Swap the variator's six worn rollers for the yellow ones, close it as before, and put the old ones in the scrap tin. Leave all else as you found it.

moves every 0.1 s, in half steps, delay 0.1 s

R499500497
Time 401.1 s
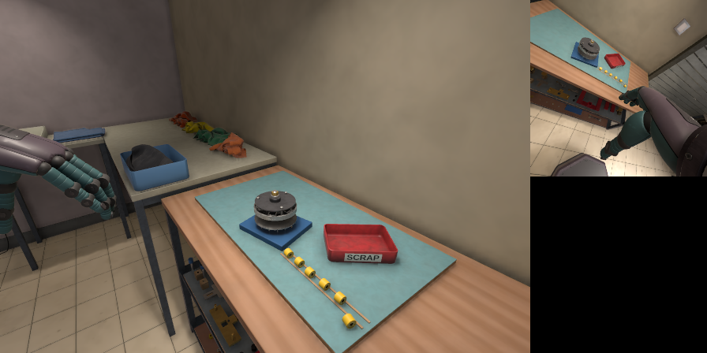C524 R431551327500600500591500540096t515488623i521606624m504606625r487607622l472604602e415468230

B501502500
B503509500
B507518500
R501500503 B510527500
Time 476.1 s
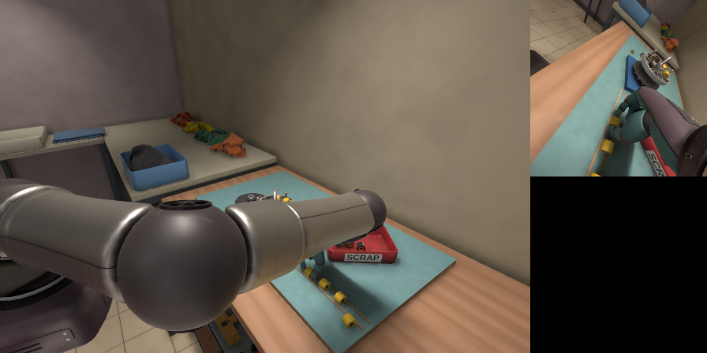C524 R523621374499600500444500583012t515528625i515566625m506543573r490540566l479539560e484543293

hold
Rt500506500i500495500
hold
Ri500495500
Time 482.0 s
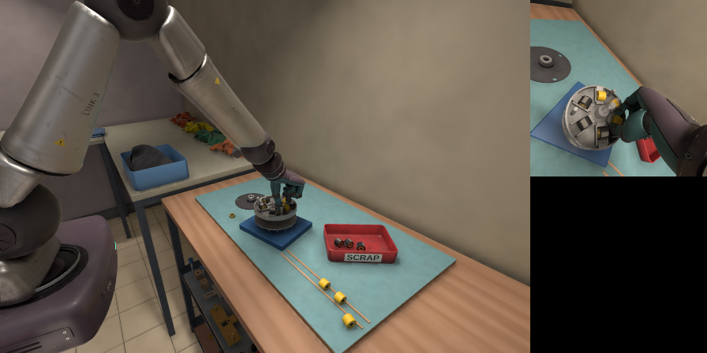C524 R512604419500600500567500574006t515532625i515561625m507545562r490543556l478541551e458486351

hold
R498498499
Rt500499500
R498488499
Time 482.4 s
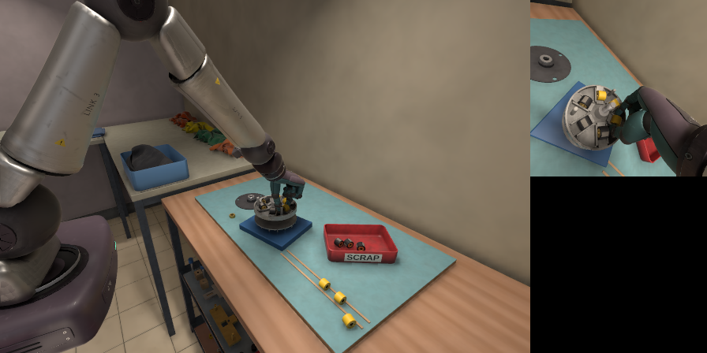C524 R512604419500600500567500574011t515529624i515565625m507545562r490543556l478541551e458486351

R499474497
R498466496500506500500m500500501r500500501l500500501
R495468497500518500500m500499504r500499504l500500502
R492478497500530500500t500499500m500498507l500499503
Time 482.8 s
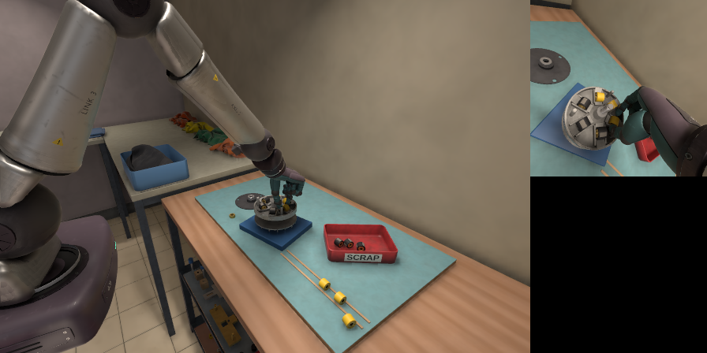C524 R512601419500600500568500574011t515529624i515565625m507545563r490543556l478541551e456485350

R488484497500540500500m500497505r500497504l501498505
R486488496500544500500m500498504r500498504l500499504
R487488494501546498500m500499503r500498504l500500502
R487488494501546498500l500500502
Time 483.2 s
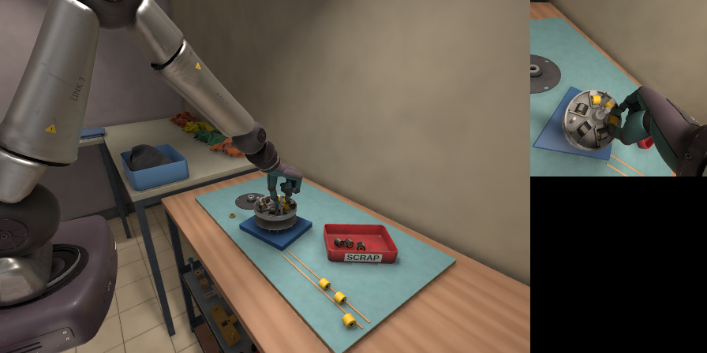C524 R510598419499600500581501559011t515528624i515565626m507542569r490540561l478540556e445482360

R487490494501546498500m499500502r500500502
R486492493500546500500m499500502r500500502
R486494493498546499500l500500502
R486494493498546499500m500501502r500501502e434518557
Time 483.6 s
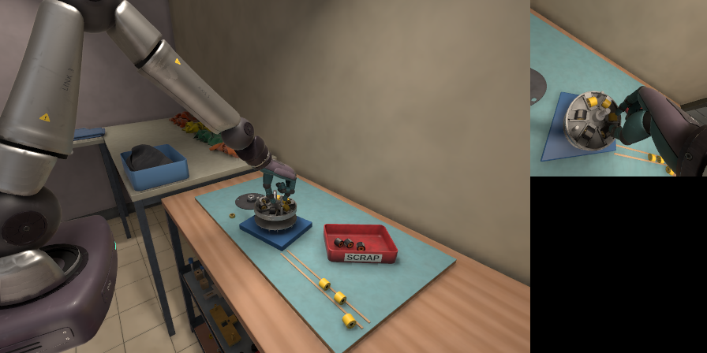C524 R508597418499600501593500536011t515528624i516566626m506542572r490540564l478540558e431482373

R484494495498546499500
R486496493500546500500l501499501
R486496493501546498500m500501501
R487500494501546498500
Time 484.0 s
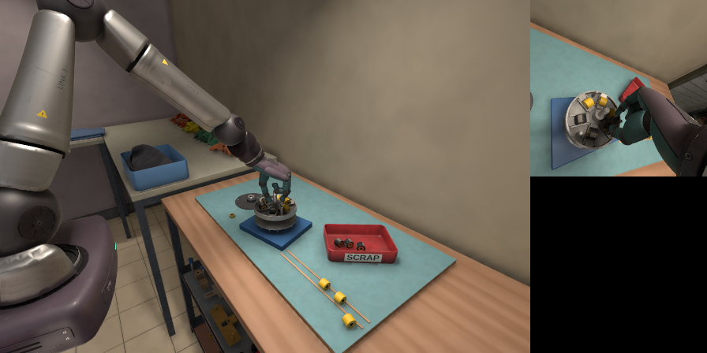C524 R506596417499600500599501511011t515528624i516566626m506543573r490540566l478540559e421484382

R488504497498546499500
R491506496498538499500
R495504497500524500500
R498500496500512500500
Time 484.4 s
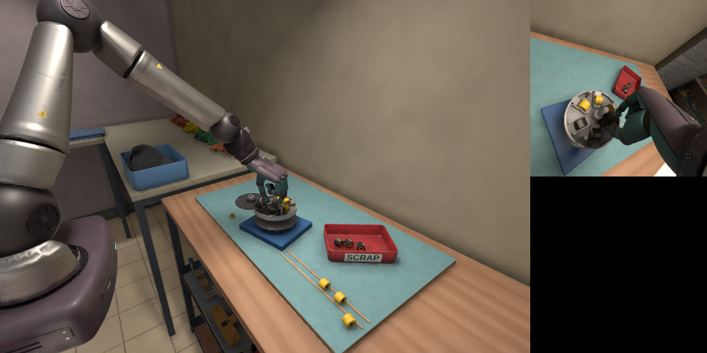C524 R504597417500600500599500485011t515528624i516566626m506543574r490540566l479539560e415489389

hold
hold
hold
R498512499
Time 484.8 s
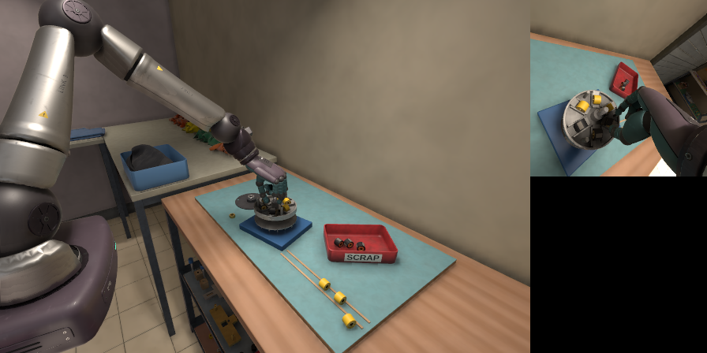C524 R504597417500600500598500480011t515528624i516566626m506543574r490540566l479539560e414490390

R500526500
R501534498
R501534498
R499522497
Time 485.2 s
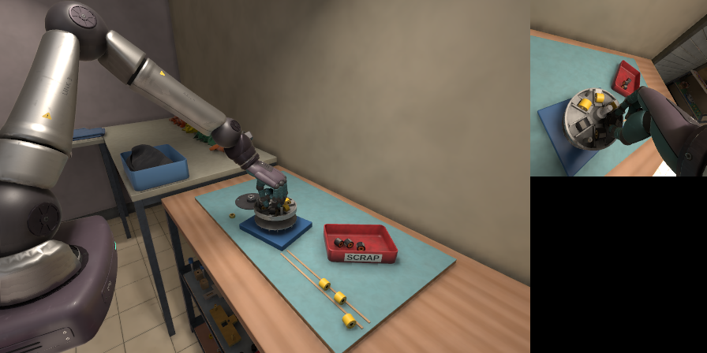C524 R504601417500600500598500480011t515528624i516566626m506543574r490540566l479539560e414492392

hold
hold
R498500496t500505500i500495500
hold
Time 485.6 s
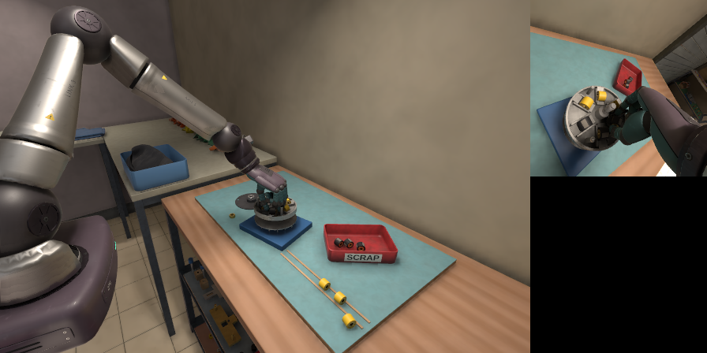C524 R504604417500600500598500480011t515528624i516566626m506543574r490540566l479539560e415493394

Ri500495500
Rt500504500i500498500
Rt500503499i500495499
Rt500508498i501490497m500500498r500500498l500501498
Rt501513496i502485495m500500497r500500497l501500497
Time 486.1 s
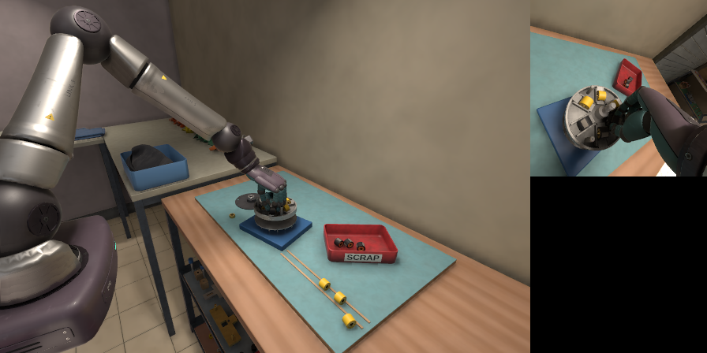C524 R504604417500600500598500480005t515532624i515562626m506543574r490540566l479539560e415493394

Rt501513496m500500497
R499496497t502515495i503485495m500500497r500500497l501500497
R498480499m500500497r500500497
R501460498m500500497l500500498
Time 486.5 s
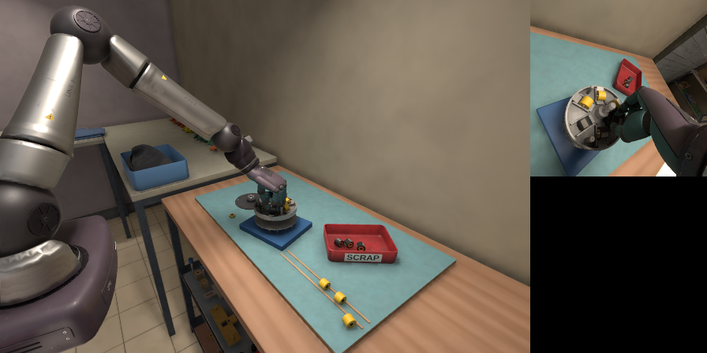C524 R504603417500600500598500480003t515534624i516560626m506544570r490540563l479539556e415493394

R508434498m500500497r500500497l500500498
R520420494
R551428488m500500497r500500497l500501498
R583448483
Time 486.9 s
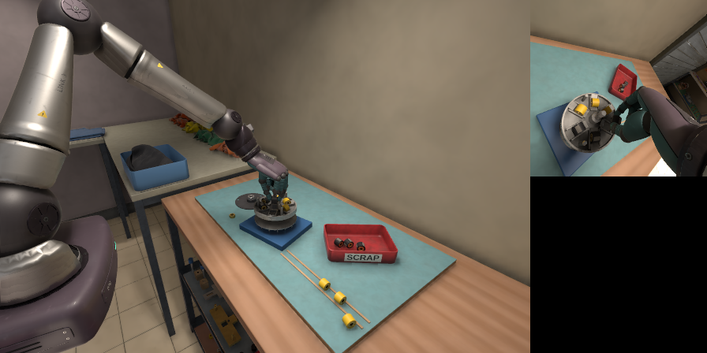C524 R506593417500600500598500480003t515534624i517560626m506544567r491540560l479539554e414489389

R608480478m500500497r499501498l500501498
R619508475
R619530475
R616542476m500501498r500501499l500501499
